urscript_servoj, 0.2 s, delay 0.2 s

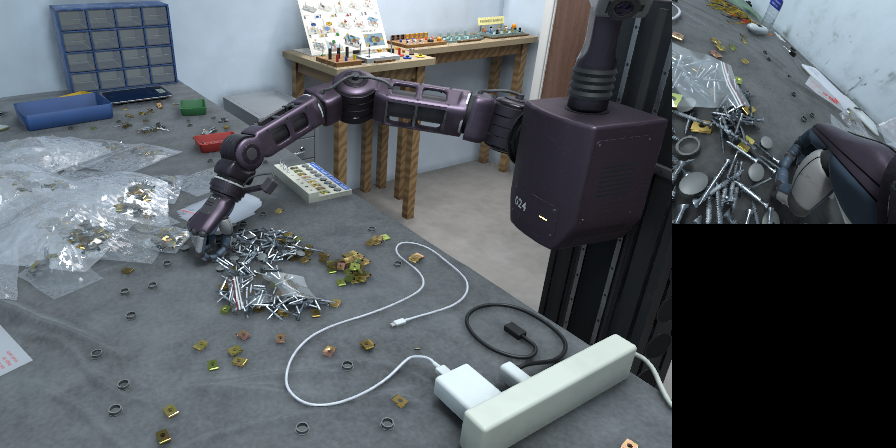R joints 101 36 -120 64 120 -38 -10, 649 -179 -1, -4 7 -100, 88 48 0, 0, tips 15 33 90, 16 45 91, 6 37 57, -8 35 50, -18 34 46. Torso joints 433. Base. Camera 726 705 512, -29 -84 -45, -95 32 1
servoj([1.7640, 0.6247, -2.0882, 1.1200, 2.0875, -0.6569, -0.1788])
rq_move(255)
set_thumb([0.015, 0.033, 0.090])
set_index([0.016, 0.045, 0.091])
set_middle([0.006, 0.037, 0.057])
set_ring([-0.008, 0.035, 0.050])
set_little([-0.018, 0.034, 0.046])
set_torso([0.433])
set_base([0.000, 0.000, 0.0000])

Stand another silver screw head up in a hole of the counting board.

servoj([1.7946, 0.6274, -2.0378, 1.0573, 2.1106, -0.7546, -0.2271])
set_thumb([0.015, 0.035, 0.089])
set_index([0.017, 0.042, 0.090])
set_middle([0.006, 0.037, 0.055])
set_ring([-0.008, 0.036, 0.049])
set_little([-0.018, 0.034, 0.045])
set_base([0.000, 0.000, -0.0001])
